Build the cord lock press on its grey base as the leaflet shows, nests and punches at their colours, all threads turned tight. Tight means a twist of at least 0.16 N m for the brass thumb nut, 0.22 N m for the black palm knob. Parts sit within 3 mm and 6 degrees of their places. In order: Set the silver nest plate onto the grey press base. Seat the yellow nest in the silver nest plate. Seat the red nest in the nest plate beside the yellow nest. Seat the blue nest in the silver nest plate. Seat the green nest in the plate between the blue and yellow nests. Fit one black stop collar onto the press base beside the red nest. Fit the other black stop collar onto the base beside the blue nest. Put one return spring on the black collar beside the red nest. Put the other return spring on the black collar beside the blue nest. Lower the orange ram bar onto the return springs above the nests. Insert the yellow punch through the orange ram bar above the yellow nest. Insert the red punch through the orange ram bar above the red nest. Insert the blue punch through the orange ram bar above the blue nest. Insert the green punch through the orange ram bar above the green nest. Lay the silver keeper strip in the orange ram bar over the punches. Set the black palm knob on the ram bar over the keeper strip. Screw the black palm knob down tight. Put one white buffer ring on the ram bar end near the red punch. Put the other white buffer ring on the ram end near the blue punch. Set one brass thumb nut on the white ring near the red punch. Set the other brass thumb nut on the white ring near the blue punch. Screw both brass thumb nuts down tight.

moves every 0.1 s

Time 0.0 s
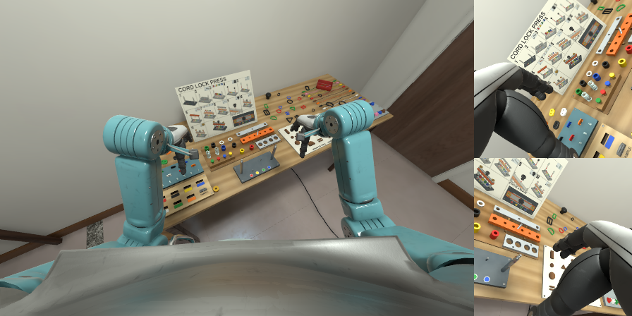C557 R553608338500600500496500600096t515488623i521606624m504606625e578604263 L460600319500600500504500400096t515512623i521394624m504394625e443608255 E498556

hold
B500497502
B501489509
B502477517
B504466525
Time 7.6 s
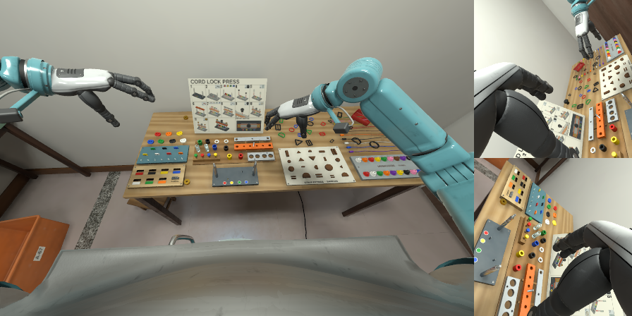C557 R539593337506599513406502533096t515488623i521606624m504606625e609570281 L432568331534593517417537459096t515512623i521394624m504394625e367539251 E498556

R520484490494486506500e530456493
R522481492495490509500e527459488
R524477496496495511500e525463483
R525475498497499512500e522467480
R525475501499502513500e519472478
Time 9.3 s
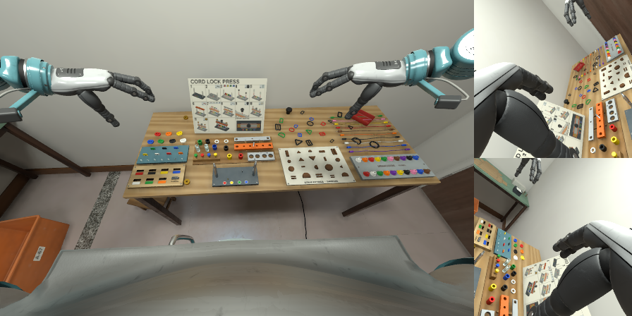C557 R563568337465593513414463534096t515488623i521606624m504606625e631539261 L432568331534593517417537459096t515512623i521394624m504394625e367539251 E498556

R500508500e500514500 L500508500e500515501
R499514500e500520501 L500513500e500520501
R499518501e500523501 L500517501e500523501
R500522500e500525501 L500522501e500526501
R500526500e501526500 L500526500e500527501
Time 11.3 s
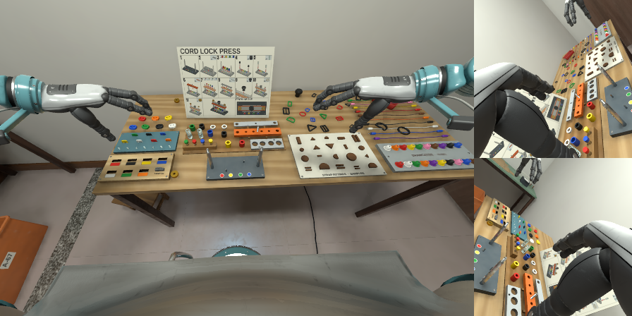C557 R563570326465593513414463534096t515488623i521606624m504606625e633544251 L432570320534593516417537458096t515512623i521394624m504394625e365544241 E498556

R500519500e501516501 L500519500e499516500
R500517500e501515501 L500517500e498515500
R500519500e502517500 L500519500e498517500
R500521500e502518500 L500521500e498519500
R500523500e502518500 L500523500e498519499
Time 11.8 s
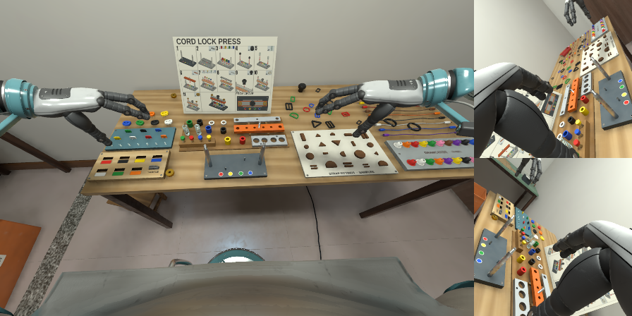C557 R563570322465593513414463534096t515488623i521606624m504606625e634543247 L432570317533593516417537458096t515512623i521394624m504394625e365543238 E498556

R500521500e502517500 L500522499e498518499
R500518499e502516500 L500518499e498516499
R500514499e501513499 L500514500501500500500e499513500
R500509499e501507499 L500508500e499508499
Re500503499 L500504499
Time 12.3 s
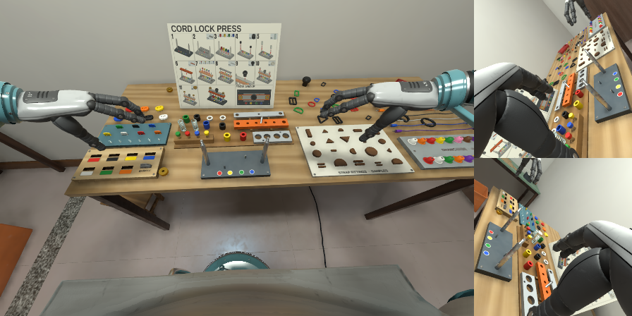C557 R564567317465593513414463534096t515488623i521606624m504606625e635538242 L432567311533593517417537458096t515512623i521394624m504394625e364539232 E498556

hold
hold
hold
hold
hold
E501488
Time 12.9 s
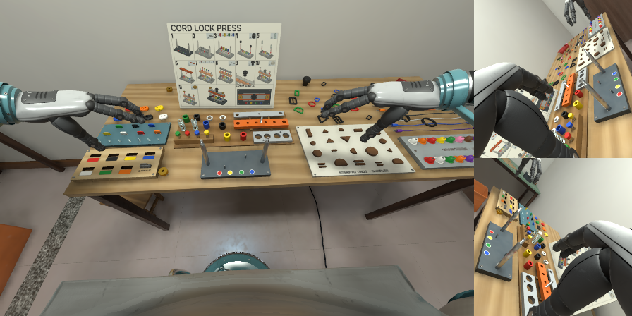C557 R564567316465593513414463534096t515488623i521606624m504606625e635538242 L432567311533593517417537458096t515512623i521394624m504394625e364538231 E498556

E504463
L500500500 E507436
E508423
E507432
hold
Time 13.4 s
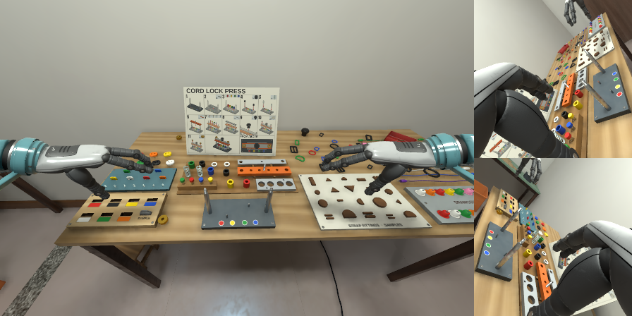C540 R566573311466593514415463536096t515488623i521606624m504606625e635544234 L435573309534593516416537461096t515512623i521394624m504394625e364544232 E500539

hold
hold
hold
hold
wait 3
Ri498500500m500487500
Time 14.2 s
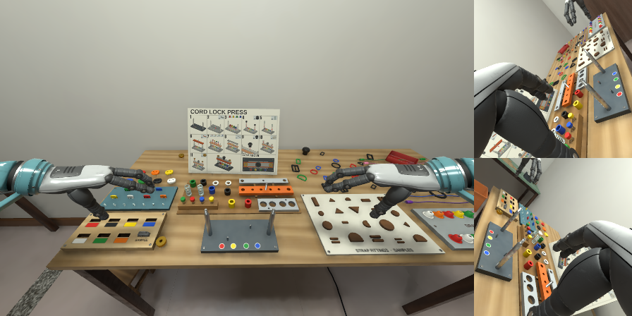C536 R567575310466593514415463537096t515488623i521606624m504606625e635545233 L435575309534593516416537461096t515512623i521394624m504394625e364546232 E500535

Ri496500500m500461491
Ri495500500m501444468
Rm502454454
Ri498500500m502477460
hold
